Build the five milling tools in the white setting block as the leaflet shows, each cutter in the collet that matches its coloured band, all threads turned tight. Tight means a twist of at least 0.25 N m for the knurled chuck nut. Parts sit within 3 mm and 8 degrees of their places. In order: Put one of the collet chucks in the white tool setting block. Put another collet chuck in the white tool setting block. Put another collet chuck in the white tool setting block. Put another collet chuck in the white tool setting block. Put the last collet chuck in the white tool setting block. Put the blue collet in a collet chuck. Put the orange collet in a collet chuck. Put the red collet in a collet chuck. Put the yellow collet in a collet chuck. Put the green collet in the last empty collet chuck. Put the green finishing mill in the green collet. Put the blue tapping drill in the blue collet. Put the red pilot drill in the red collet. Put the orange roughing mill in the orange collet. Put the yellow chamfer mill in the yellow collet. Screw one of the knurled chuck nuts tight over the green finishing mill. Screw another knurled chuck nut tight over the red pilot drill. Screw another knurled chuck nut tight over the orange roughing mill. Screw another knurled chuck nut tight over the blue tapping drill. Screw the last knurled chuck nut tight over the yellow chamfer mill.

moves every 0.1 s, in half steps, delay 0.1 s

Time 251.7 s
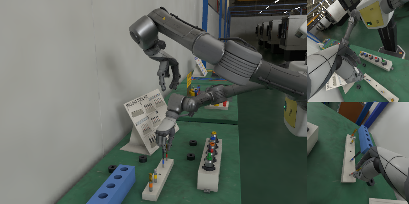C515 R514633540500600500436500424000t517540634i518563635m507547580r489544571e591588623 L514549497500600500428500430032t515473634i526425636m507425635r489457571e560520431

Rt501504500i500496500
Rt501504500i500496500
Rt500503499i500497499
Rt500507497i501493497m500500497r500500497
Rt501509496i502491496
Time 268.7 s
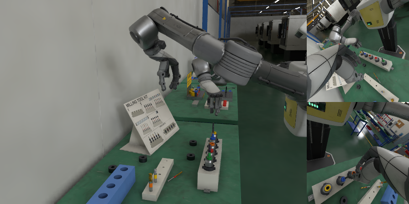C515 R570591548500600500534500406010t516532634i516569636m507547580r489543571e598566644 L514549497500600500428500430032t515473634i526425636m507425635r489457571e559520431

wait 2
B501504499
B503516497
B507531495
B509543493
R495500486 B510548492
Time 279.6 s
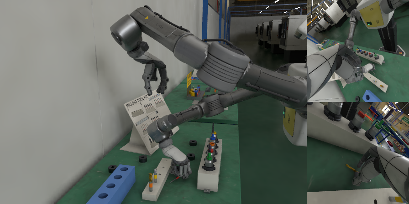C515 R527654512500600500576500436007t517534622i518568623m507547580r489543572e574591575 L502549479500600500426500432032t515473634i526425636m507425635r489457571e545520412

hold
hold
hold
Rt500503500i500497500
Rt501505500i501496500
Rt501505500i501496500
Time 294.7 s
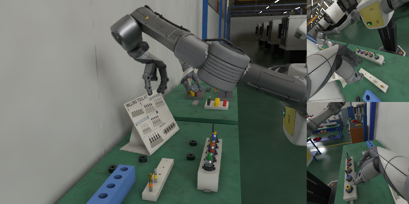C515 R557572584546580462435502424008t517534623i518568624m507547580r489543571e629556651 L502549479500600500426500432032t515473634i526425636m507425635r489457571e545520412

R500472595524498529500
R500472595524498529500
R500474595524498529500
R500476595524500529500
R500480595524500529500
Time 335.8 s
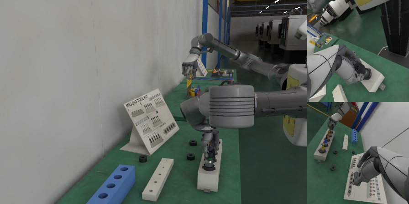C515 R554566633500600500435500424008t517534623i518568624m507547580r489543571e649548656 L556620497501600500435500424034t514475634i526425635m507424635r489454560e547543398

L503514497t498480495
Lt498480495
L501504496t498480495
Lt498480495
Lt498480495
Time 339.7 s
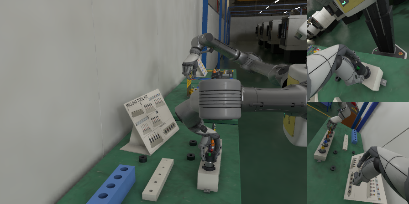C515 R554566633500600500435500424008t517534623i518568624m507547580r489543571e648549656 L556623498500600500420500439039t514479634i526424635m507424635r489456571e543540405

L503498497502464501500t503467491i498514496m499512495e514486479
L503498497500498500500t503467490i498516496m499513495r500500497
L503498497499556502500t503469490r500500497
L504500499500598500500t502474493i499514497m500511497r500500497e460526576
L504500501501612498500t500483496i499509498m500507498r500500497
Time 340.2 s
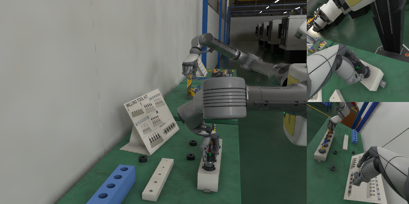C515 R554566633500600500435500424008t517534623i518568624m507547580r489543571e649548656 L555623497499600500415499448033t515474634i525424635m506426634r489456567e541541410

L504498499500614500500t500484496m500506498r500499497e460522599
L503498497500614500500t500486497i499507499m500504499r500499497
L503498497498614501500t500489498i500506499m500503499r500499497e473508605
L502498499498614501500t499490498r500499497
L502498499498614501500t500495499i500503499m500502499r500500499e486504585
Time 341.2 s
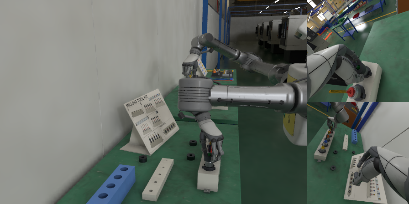C515 R554566633500600500435500424008t517534623i518568624m507547580r489543571e649548656 L556623498500600500436500577038t514477634i525423635m507424635r489455564e533544438

L499498496500386500500t500502500i500497500m500497500
L501498498500386500500m500498500e520494414
L503498497502386501500i500499500
L503498497502386501500m500499500r500501503e534488401
L501498496502386501500t501496500i500503500m500502500r500502508
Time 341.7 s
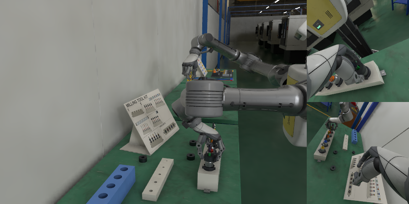C515 R554566633500600500435500424008t517534623i518568624m507547580r489543571e649548656 L556623498499600499401499485042t514479634i525420635m507422635r489455564e538542415

L499500496502386501500t500499500i500504500m500503500e544474410
L501500496504434499500t500499500i501500500m500499500
L502496499504524499500t500492499i500502500m500502500r500499500
L502498501502588501500t502479495i499508498m500507497r500500497e464526567
L501500502500610500500t503468490i498515496m500514495
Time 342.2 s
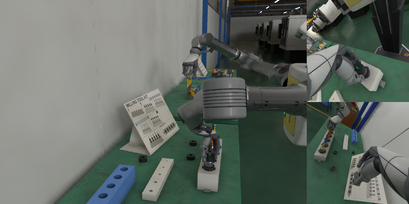C515 R554566632500600500435500424008t517534623i518568624m507547580r489543571e649548656 L555623497499600500415499448037t514476634i526423635m507423635r489456571e541541409

L503500503498614499500t503468489i498515496m500514495r500500497e461516603
L504498501498614499500t503471491r500500497
L506496502498614499500t502473492i498513497m500513497r500500497e473508603
L506498502500614500500t502475493i499512497m500511497r500500497
L504498499500614500500t501487497i499506499m500506498r500500499e486504587
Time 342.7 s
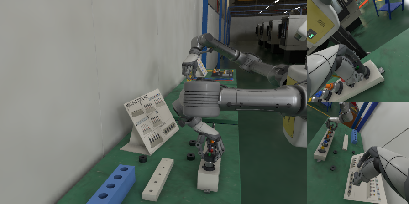C515 R554566633500600500435500424008t517534623i518568624m507547580r489543571e648549656 L555623498500600501411500546034t515474634i526424635m507424635r489457566e533544433

L504498499499614502500t500499500i499500500m500500499r500500502
L504498499498566501500t500501500i499499500m500500499
L502498499498478501500m500499500
L501500496499412502500i500500499m500499500e505496456
L499500496500390500500t500501500i500499500m500498500
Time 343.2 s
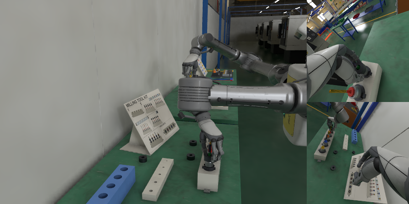C515 R554567633500600500435500424008t517534623i518568624m507547580r489543571e649548656 L556623498500600500436500577037t514476634i525422635m507423634r489457567e533544438

L499498496500402500500t500501500i500498500
L501498496500432500500
L503498497502454501500i500501500e508500461
L502498499502462501500i500501500
L502500499502462501500t500499499
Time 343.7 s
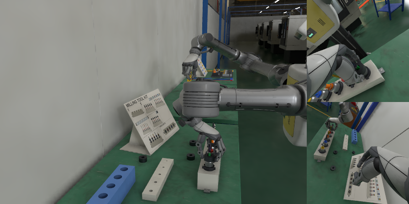C515 R554566633500600500435500424008t517534623i518568624m507547580r489543571e649548656 L555623498500600500402500519041t514478634i525421635m507421634r489457567e535544425

L501500496500462500500e509494471
L501498496500446500500
L501498496502418501500
L503498495502396501500t500498501i500502500m500501501r500500504e537484413
L502500494502388501500t500501501i500503500m500503501
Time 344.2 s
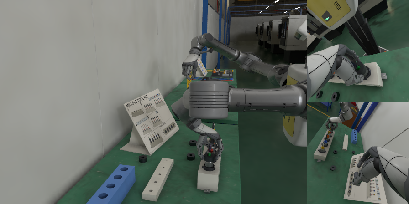C515 R554567633500600500435500424008t517534623i518568624m507547580r489543571e649548656 L555623498499600499407499465040t514478633i525422635m507421634r489457567e541541410

L503498497502412499500t500502501e534474439
L504498499504456499500t500492499i500502500m500502499
Lt502477495i499508498m499507497r500500497
Lt503466490i498513497m499513495
L502498499500500500500t503469491m499511496r500500497
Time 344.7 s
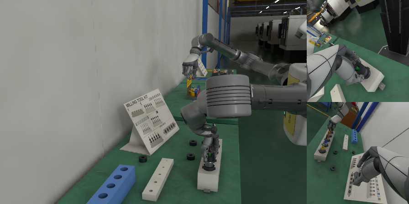C515 R554567633500600500435500424008t517534623i518568624m507547580r489543571e649548656 L555623498500600500436500424035t514476634i525425635m507424634r489457570e546537401

L502498499t503471491i499513497m500513496r500500497
Lt502474493i499512497m500512497r500500497
L502500501500526500500t501479495i499510498m500510498r500500497
L502500501500568500500t501482495i499508498m500507498r500499497
L502500501500600500500t500486497i499506499m500506499r500499497e457530580
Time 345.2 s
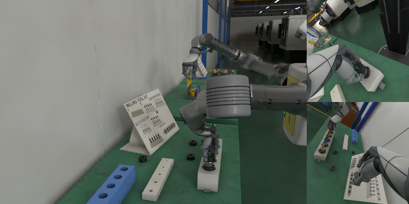C515 R554566633500600500435500424008t517534623i518568624m507547580r489543571e649548656 L555623497500600500426500432034t514475634i526426635m506425635r489457565e543540405

L502500501500612500500t500489498i499504499m500504499r500499497
L504498501500616500500t500490498e461518603
L504498501498616499500t500490498r500499498
L502498501498614501500t500489498e473508605
L502498501499614502500t500487497i500505499r500498499
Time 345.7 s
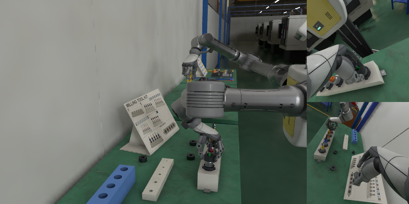C515 R554566633500600500435500424008t517534623i518568624m507547580r489543571e648549655 L555623497500600501404500527035t514476634i525425635m506424635r489455561e534544429

L504498499499614502500t500494499i500503499m500503499r500499500e486504587
L504500499498614501500t500501500i500501500m500501500r500501501
Li499500500m500499500
L502498499499478502500t500501500i499499500
L501498498500414500500t500501500m500499500e505496456
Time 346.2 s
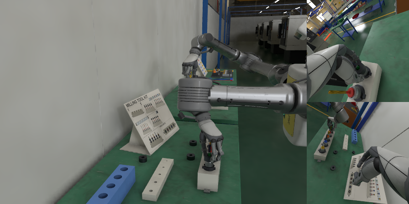C515 R554567633500600500435500424008t517534623i518568624m507547580r489543571e649548656 L556623498500600500450500586038t514477634i526423635m506423635r489455561e532545440

L499498496500390500500t500502500i500499500m500498500
L501498498500388500500t500502500m500498500
L503498497502388501500i500498500e521494412
L503500497502388499500i500499500
L501498496502386499500i500499500m500499500r500501504e534488401
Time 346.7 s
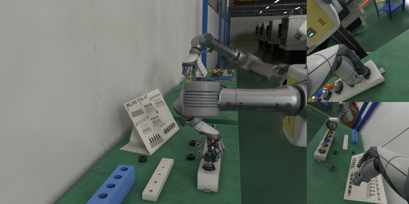C515 R554567633500600500435500424008t517534623i518568624m507547580r489543571e648549656 L555623498499600500400499505042t514479634i525421635m506421635r489455562e537543420

L501498496502386501500t501496500i500503500m500503500r500501510
L501500496502388501500i500501500m500501500r500501509e543472414
L503500497t501485497i499506499m500507498r500500504
L502496499502524499500t502474493i499511497m500511496r500499497
L502498501502588501500t503468490i499514496m500514495r500500497
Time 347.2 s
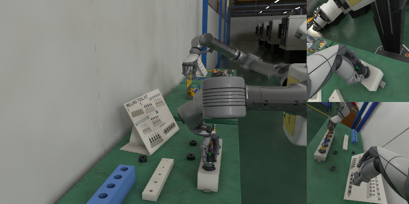C515 R554566633500600500435500424008t517534623i518568624m507547580r489543571e649548656 L555623497500600499425499434036t514475634i525423635m506424634r489457570e543539406

L501498502500612500500t502472491i499513497m500512496r500500497e457524594
L504498501500616500500t502472491i498514497m500513496r500500497
L506496500500616500500t502474492i498513497m500512496e467512605
L504498499500614500500t502477494i498512498m500511497r500499497
L504498499498614501500t501480495i499509498m500509497r500499497e479506596
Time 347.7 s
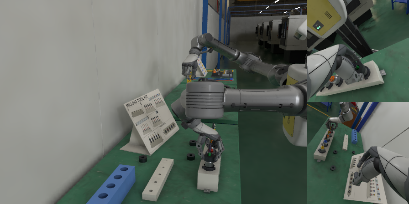C515 R554567633500600500435500424008t517534623i518568624m507547580r489543571e648549656 L555623498500600501404500526033t515474634i526424635m507425634r489456565e534544429

L504498499498614501500t500490498i499505499m500504499r500500499
L504498499499616502500t500499500i500500499m500501500r500501502e491502576
L502498499500566500500t500500499i500499500m500499500
L502498499498478499500t500500499
L503498497498414501500t500501500i499500500m500499500
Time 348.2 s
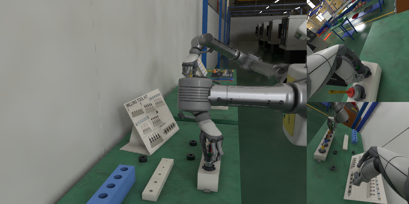C515 R554567633500600500435500424008t517534623i518568624m507547580r489543571e649548656 L556623498501600501449500586037t514476634i526422635m507423635r489456565e532545441

L501498496499390502500i500499500e509498432
L499500496502386501500t500502500i500498500m500497500
L501498496502386499500i500498500m500498500e521492412
L501498496502388499500i500499500
L501498496500388500500i500501500
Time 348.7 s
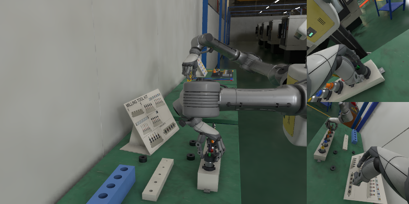C515 R554566633500600500435500424008t517534623i518568624m507547580r489543571e649548656 L555623498500600500400500505042t514478633i526420635m507421635r489456565e537543420

L501498496500386500500t500497501i500503501m500503501r500500506e539482407
L501498496502386501500t501496501i500504501m500504501
L503498497504436501500
L505498497504524499500t500496499i499503499m500502499e492508516
L502500499502588501500t501486497i499507498m500506497r500500498
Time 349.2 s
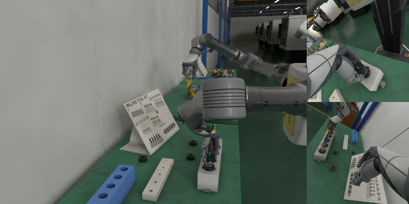C515 R554566633500600500435500424008t517534623i518568624m507547580r489543571e649548656 L555623497499600499425499434038t514477634i526424636m507424636r489456571e543540405

L501500502500612500500t501481495i499509497m500508496r500500497e457522594
L502498501500614500500t501483496i499507498m500507497r500500497
L502496501500614500500t501483496i499508498m500508498r500500497
L504498499498616499500t501483496i499509498r500500497e471512602
L504498501498616501500t501483496r500500497
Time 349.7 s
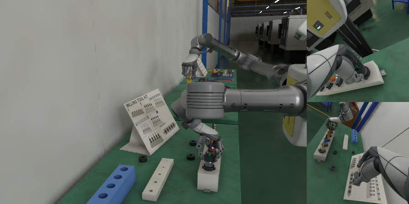C515 R554566633500600500435500424008t517534623i518568624m507547580r489543571e649548656 L555623497500600501403500526034t514475634i526425635m507424635r489456567e534545428

L504498501498614501500t500491499i499504500m500504499r500500499e486500587
L504498499499614502500t500499500i499500500m500500499r500500502
L502498499499566502500t500501500i499499500m500499500
L502498499499478502500m500499500
L503498497500414500500t500501500i500500499m500499500e505496456
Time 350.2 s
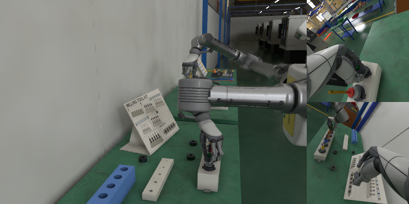C515 R554566633500600500435500424008t517534623i518568624m507547580r489543571e649548656 L556623498500600501449500586038t514476634i526422635m507423635r489456568e532545440

L501498496500390500500t500501500i500499500m500498500
L499498496500386500500t500502500i500498500e514496421
L501498496501386498500
L501498496502388499500m500499500e526494408
L501500496502388501500m500499500r500500501
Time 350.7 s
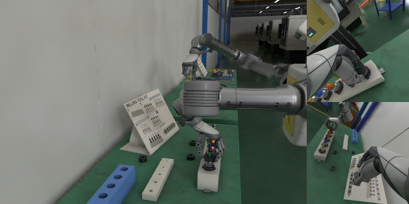C515 R554567633500600500435500424008t517534623i518568624m507547580r489543571e649548656 L556623498500600500400500505042t514479634i526421635m507421635r489456568e537543419

L501500496502386501500t501496500i500503500m500503500r500500504e541480407
L501500496502386501500i500501500m500502500r500500503
L501496496502436501500t501485497i499506499m500506498r499500500
L503496497502524499500t502474493i499511497m499511496r500500497
L502500501502588499500t503469490i499514496m499513495e464522567
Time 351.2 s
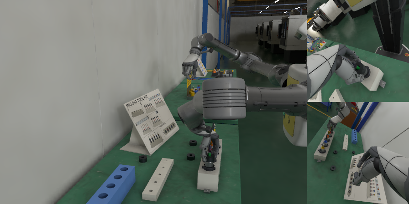C515 R554566633500600500435500424008t517534623i518568624m507547580r489543571e649549656 L555623497499600499425499434036t514475634i525423635m507423635r489456570e543540405

L503498503501610498500t502473492i499513497r500500497
L504498501500614500500t502472492i499514497m500513496r500500497e460520597
L506498500499614502500t502474493i498513498m500512497r500500497
L507498498499614502500t501477494i498512498m500511497r500499497e473506603
L504498499498614501500t501480495i499509498m500508498r500499497
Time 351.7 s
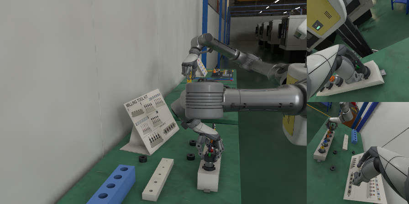C515 R554567633500600500435500424008t517534623i518568624m507547580r489543571e649548656 L555623498500600501404500526034t514474634i525425635m507425635r489456565e534544429

L502498499498614501500t500489498i500504499m500504499r500500499
L502498499500614500500t500499500i501500500m500500499r500501502e491498574
L502498499500564500500t500500499i500499500m500500499e499468553
L502498499498478501500t500501500m500499500
L501498496499414502500i499500500m500499500
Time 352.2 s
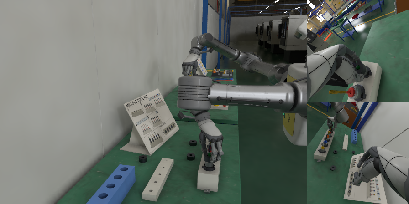C515 R554567633500600500435500424008t517534623i518568624m507547580r489543571e649548656 L556623498501600501449500586037t514476634i526422635m507424635r489456565e533541442

L499500496499390502500t500501500i500499500m500499500
L500500494500386500500t500502500i500497500m500497500
L501498496500386500500m500498500e519498410
L503498497502386501500i500499500
L503498497502386501500t500501500r500500501e534486401
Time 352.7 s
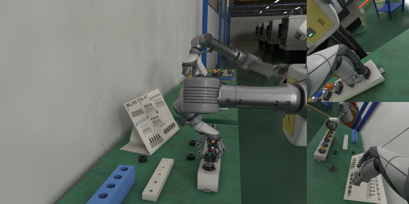C515 R554566633500600500435500424008t517534623i518568624m507547580r489543571e649548656 L555623498499600499400499506042t514478634i526419635m507421635r489456566e537541421

L501498496502386501500t501496500i500504500m500502501r500500506
L499498496502386501500i500502500m500501500e543474412
L501498496502410499500t501485498i499507499m500506499r500500502
L505498497504454499500t502474493i498511497m500511496r500500497
Lt502472492i498513497m500512496
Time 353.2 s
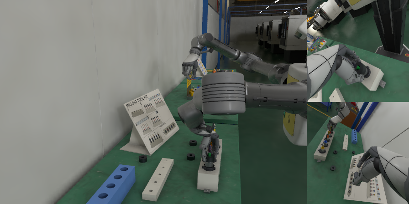C515 R554566633500600500435500424008t517534623i518568624m507547580r489543571e649548656 L555623498500600499434499425036t514475634i526423635m507424635r489457570e545535402

Lt502475493i499510498m500509497r500500497
L504498499t502475493i499511497m499510497r500500497
L504498499500518500500t501479494i499510498m499508498r500500497
L504500499500560500500t501481495i499508498m500507498r500499497e474516545
L504498499500596500500t501484496m500506498r500499497
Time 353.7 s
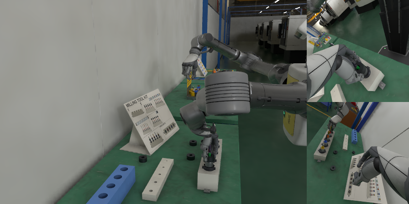C515 R554566633500600500435500424008t517534623i518568624m507547580r489543571e649548656 L555623497499600500428499430034t515474634i526424635m506425635r489457565e543537405

L504498499500612500500t501485497i499507499m500505499r500499497e456528590
L504498499498614499500t500486497i499506499m500505499
L504498499498614499500t500486497r500499498e465516604
L505498497498614499500t500487498i499506499
L505498497498614499500t500488498m500504499r500498499e479508596
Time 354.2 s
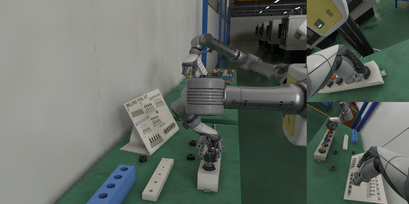C515 R554567633500600500435500424008t517534623i518568624m507547580r489543571e649548656 L555623498500600501403500522035t514475634i526424635m506424635r489455561e534542429

L504498499499614502500t500492498i500503499m500502499r500499500
L503498497499614502500t500498500i500501500m500501500r500501501e491502576
L503498497498580501500t500500499i500499500m500499500
L502498499498496501500t500501500
L502500499499424502500i500499500m500499500e503502464
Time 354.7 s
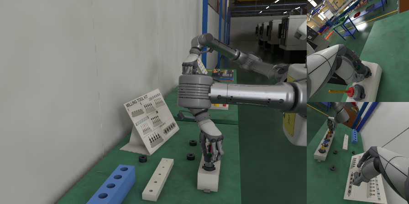C515 R554566633500600500435500424008t517534623i518568624m507547580r489543571e649548656 L556623498501600500451500587037t514476634i526422635m506424635r489455561e532543442

L499500496500392500500t500501500i500499500m500498500
L500500494500386500500t500502500i500498500m500497500e513500419
L502498494500386500500t500502500
L503498497502388501500e526488410
L503498497502388501500
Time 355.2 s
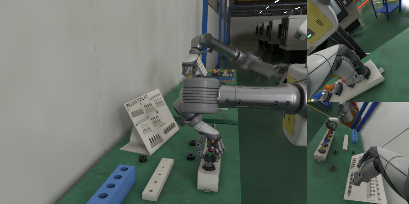C515 R554566633500600500435500424008t517534623i518568624m507547580r489543571e649548656 L555623498500600499400500509042t514479634i526420636m506420635r489455561e536541421

L501498496502386501500t501496500i499503500m500503500r500501510e539478405
L501498496502386501500t500497500i499502500m500501500
L501498496502422501500t501487498i499506499m500505499r500500506
L503498497502506499500t502476494i499511498m500510497r500499498
L504500499502578499500t503469490i499514496m500513495r500500497e469522556
